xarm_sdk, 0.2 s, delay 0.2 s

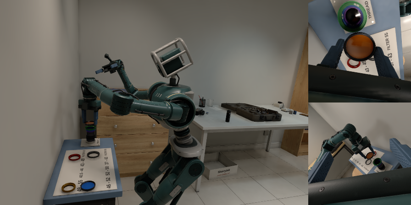R 436 -227 401, 42 90 -14, 81 -44 -39, 110. L 494 80 143, -1 1 -100, -89 46 1, 58. Base. Camera 369 1180 524, -19 -95 -23, -98 18 7
right.set_servo_cartesian([436.3, -227.2, 400.8, -109.5, -65.6, -7.1])
right.set_gripper_position(850)
left.set_servo_cartesian([494.0, 80.5, 143.1, 179.2, 0.5, -117.2])
left.set_gripper_position(450)
base.move(0.0, 0.0, 0.0)

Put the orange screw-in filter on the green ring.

right.set_servo_cartesian([436.5, -227.1, 400.5, -109.5, -65.6, -7.1])
left.set_servo_cartesian([496.7, 33.7, 118.5, 179.4, 0.7, -80.2])
left.set_gripper_position(420)
base.move(0.0, 0.1, 0.0)
